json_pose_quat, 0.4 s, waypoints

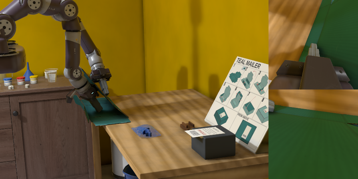R 468 -34 800, 51 20 -84, 36 -93 0, 0. L 532 99 842, 14 -60 -78, -98 -20 -2, 0. Base. Camera 132 -2035 1322, 24 95 -21, 97 -25 -4
{"right": {"position": [0.468, -0.034, 0.800], "rotation": [0.053, -0.942, -0.174, -0.280], "gripper": 0.000}, "left": {"position": [0.532, 0.099, 0.842], "rotation": [0.201, 0.731, -0.598, 0.260], "gripper": 0.000}, "base": [0.000, 0.000, 0.000]}

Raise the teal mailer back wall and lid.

{"right": {"position": [0.468, -0.034, 0.790], "rotation": [0.051, -0.946, -0.176, -0.269]}, "left": {"position": [0.516, 0.095, 0.820], "rotation": [0.183, 0.755, -0.572, 0.264]}}
